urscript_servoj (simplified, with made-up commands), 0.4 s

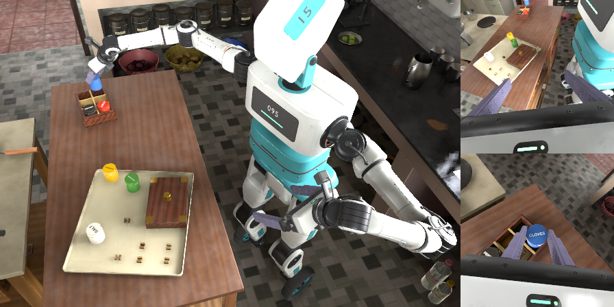R joints 90 86 -97 61 -114 58 51, 413 -837 135, 23 -55 -80, -92 -39 0, 49. L joints 42 79 -11 114 -45 90 -45, 340 234 337, 2 -76 -65, -100 -3 0, 128. Torso joints 394. Base. Camera 819 601 1164, -44 -52 -74, -79 62 3
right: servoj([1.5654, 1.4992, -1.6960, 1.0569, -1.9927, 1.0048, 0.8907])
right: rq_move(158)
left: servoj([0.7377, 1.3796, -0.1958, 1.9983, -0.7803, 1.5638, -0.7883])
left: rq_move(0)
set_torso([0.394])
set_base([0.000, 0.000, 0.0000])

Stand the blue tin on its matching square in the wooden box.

right: servoj([1.5302, 1.4947, -1.7123, 1.0559, -1.9837, 0.9642, 0.9172])
right: rq_move(168)
set_base([0.000, 0.000, 0.0001])
